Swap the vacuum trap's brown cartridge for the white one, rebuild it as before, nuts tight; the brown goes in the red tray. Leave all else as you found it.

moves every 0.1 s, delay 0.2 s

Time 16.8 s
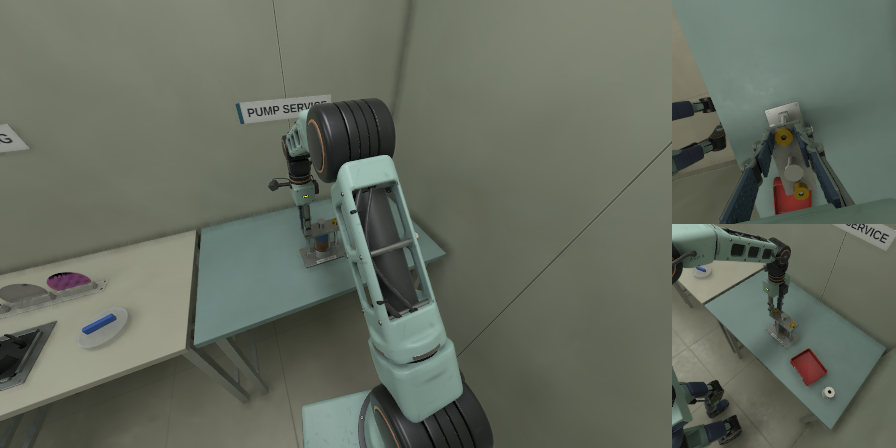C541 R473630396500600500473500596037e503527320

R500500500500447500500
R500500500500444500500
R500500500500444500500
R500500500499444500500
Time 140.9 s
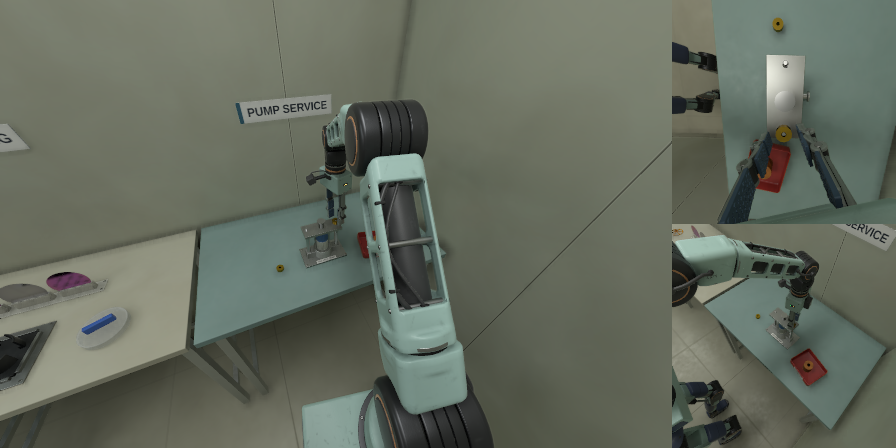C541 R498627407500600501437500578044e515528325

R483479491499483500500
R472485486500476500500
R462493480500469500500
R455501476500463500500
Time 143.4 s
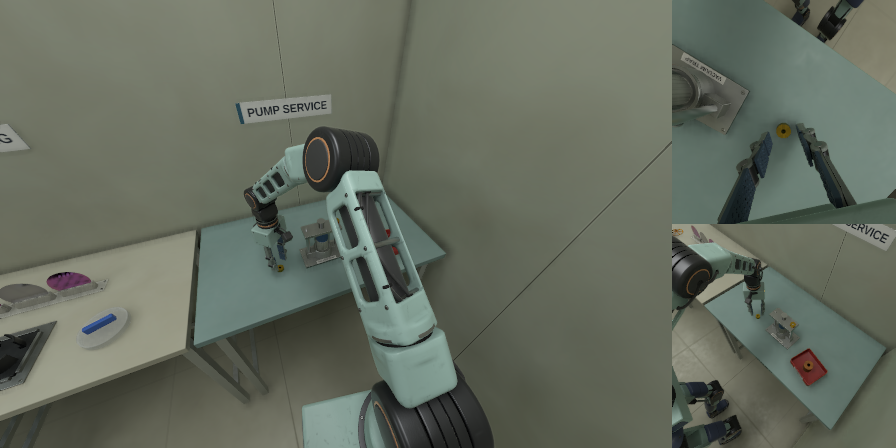C541 R447658379500600500465500407044e501539330

R500516500
R500509499
hold
hold
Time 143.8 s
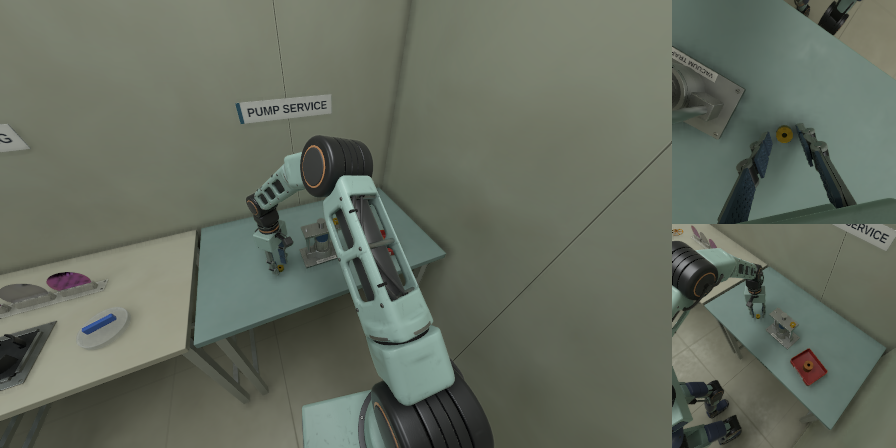C541 R447665380500600500464500407044e500543333

R500500500500500500460
R500500500500500500460
R500500500500500500460
R500500500500500500466
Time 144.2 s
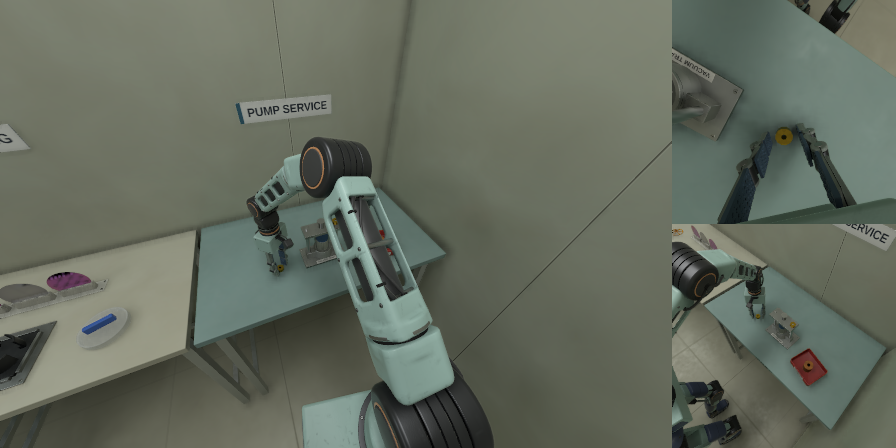C541 R447666380500600500464500407043e499543333

hold
hold
hold
hold
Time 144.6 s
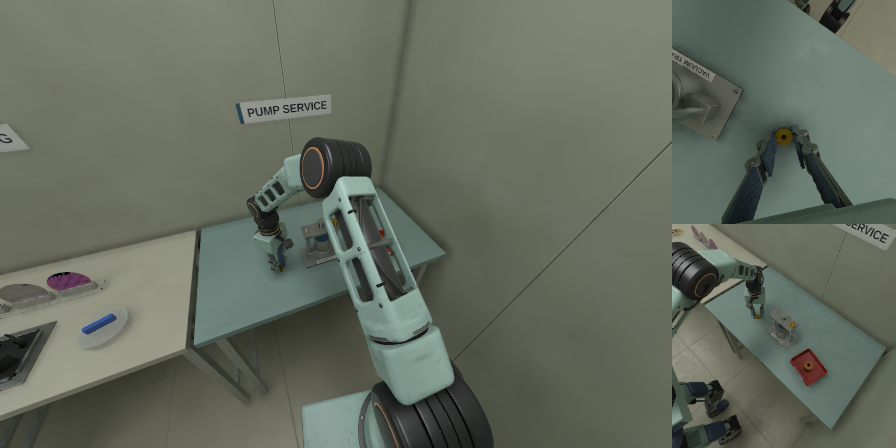C541 R447666380500600500464500407027e499543333

R501489501500496500500
R501477501500489500500
R504466502500476500500
R507460504500464500500
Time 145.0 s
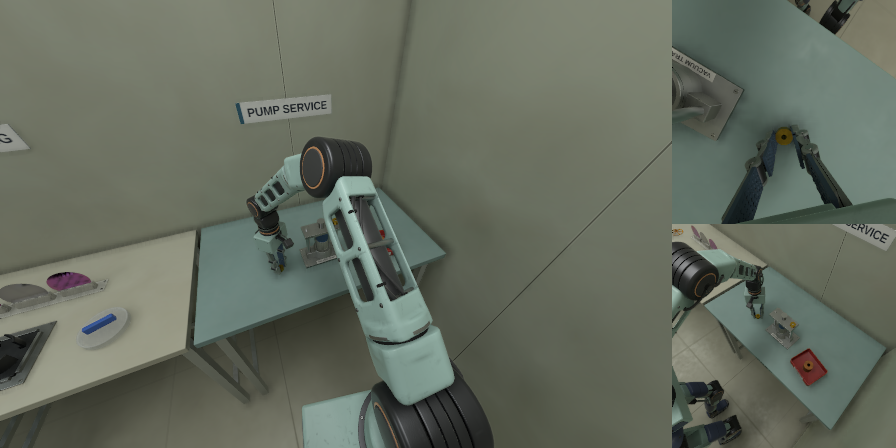C541 R447664380500600500466500406027e500542332

R510459506499459500500
R512461508499457500500
R513464509499456500500
R515466509500456500500
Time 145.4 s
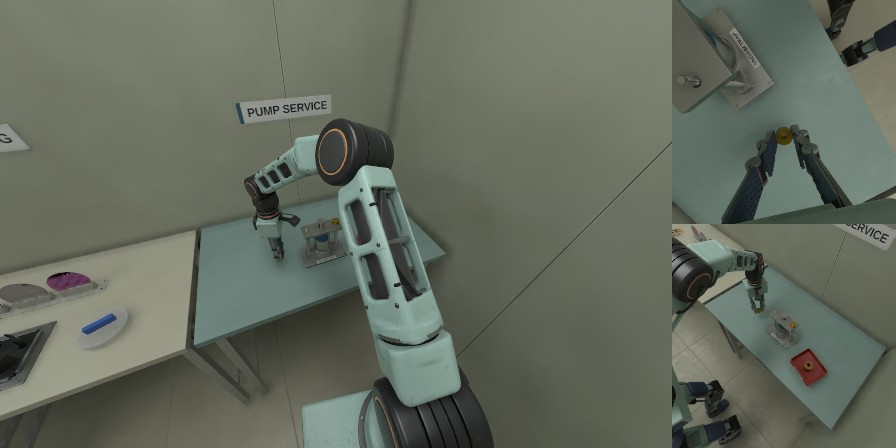C541 R449648381500600500512500401027e508536330

R516468509500457500500
R517468511500456500500
R518468512499456499500
R520469512499456499500e521502503
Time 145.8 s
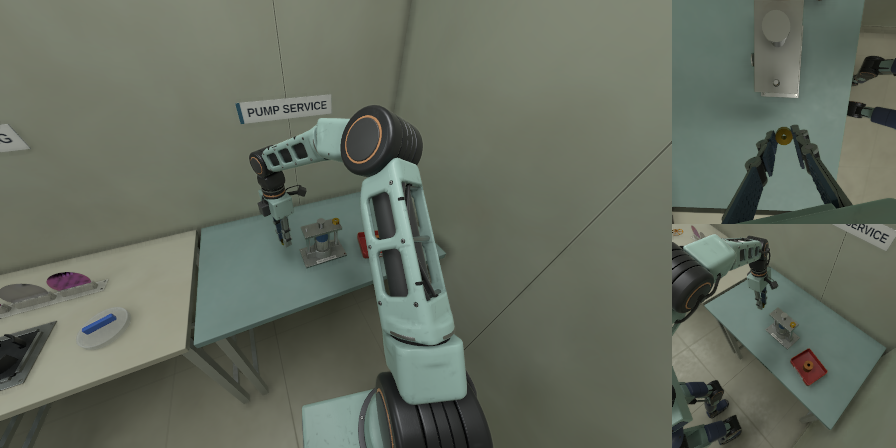C541 R456633385500600501570501429027e517533330

R521469513500457500500
R523470515500459500500
R522476513499466500500
R518485511499475500500
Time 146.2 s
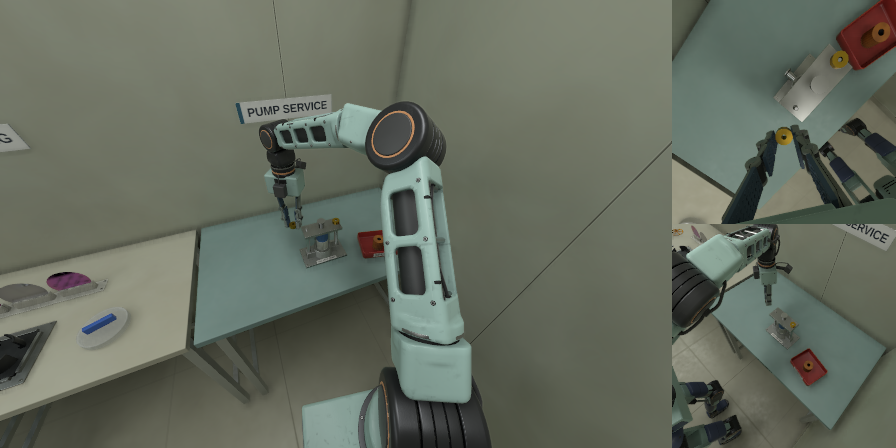C541 R464619391500600500599500487027e526532330

R512498507500484500500
R505507503500492500500
R500507501
hold
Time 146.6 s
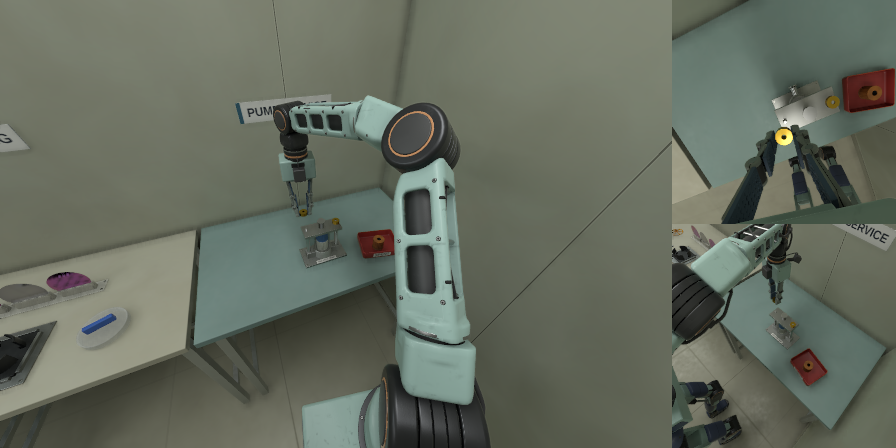C541 R472612396500600500597500526027e531534331

R500500500501500500500
hold
hold
hold
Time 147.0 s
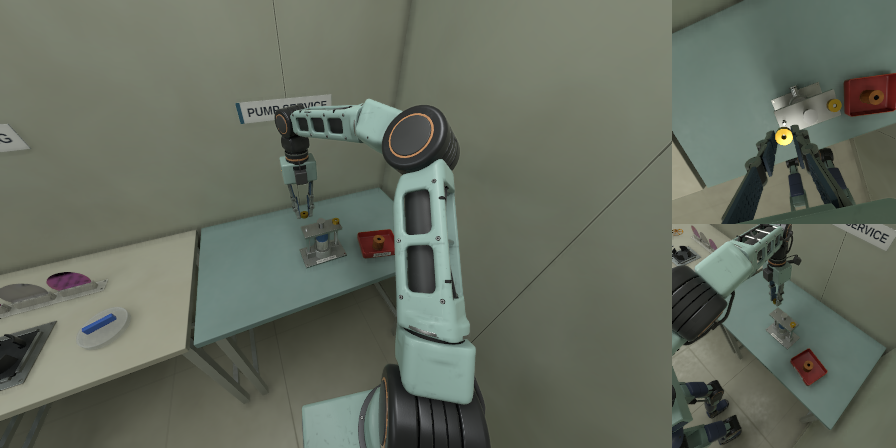C541 R472614396500600500596500528027e532534331

R500509500
R501520500
R501527500
R501526500
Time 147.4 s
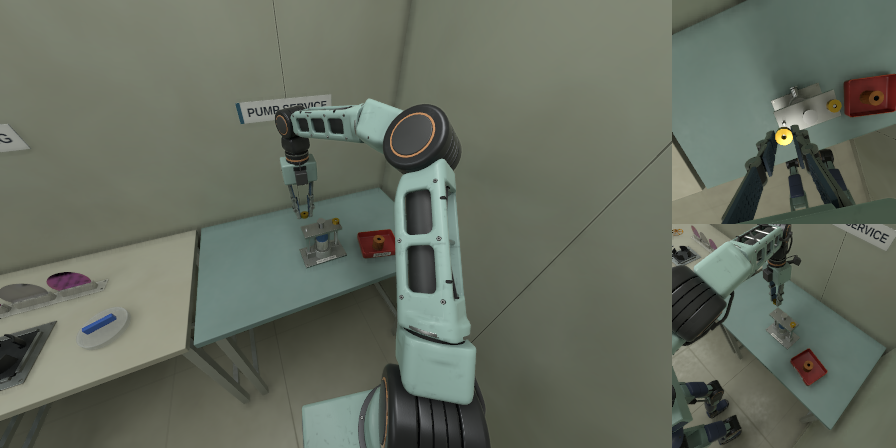C541 R472615396500600500596500528027e532534332

R500521499
R500514500500500500500
R500510500
R500508500
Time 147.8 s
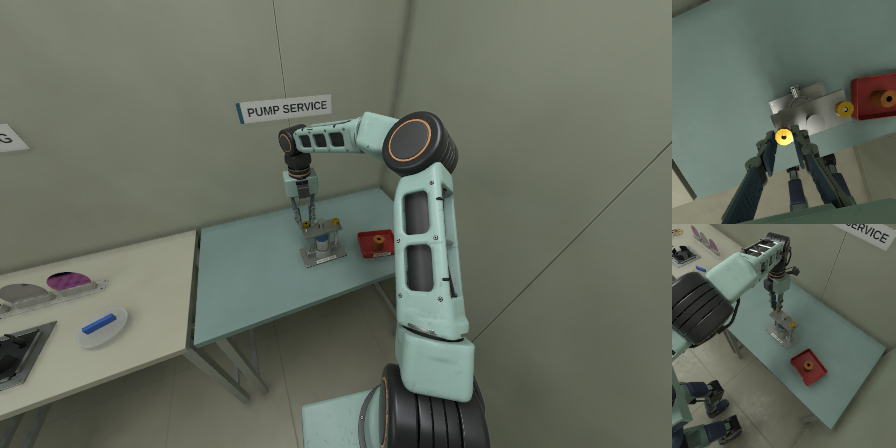C541 R473626396500600500596500528027e533537334

R500505500
hold
hold
R501501500500522500500
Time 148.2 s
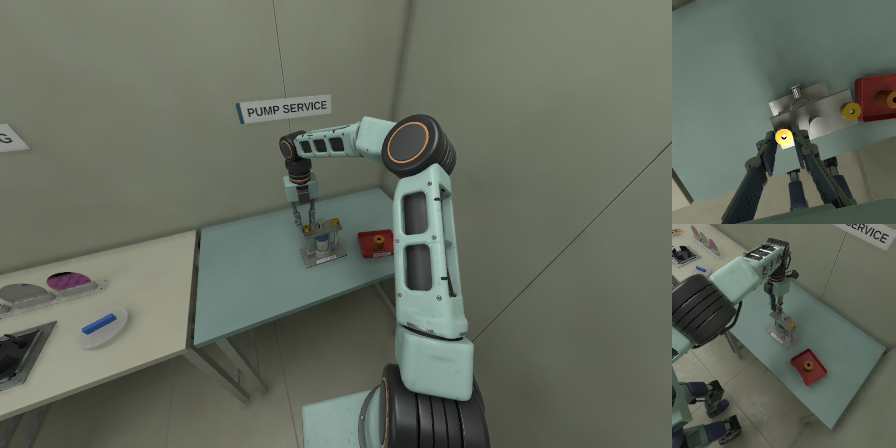C541 R472629396500600500596500528027e532538335

R501501500500543499500
R500501500500551499500
R500501500500553500500
R500501500500552499500e491494495
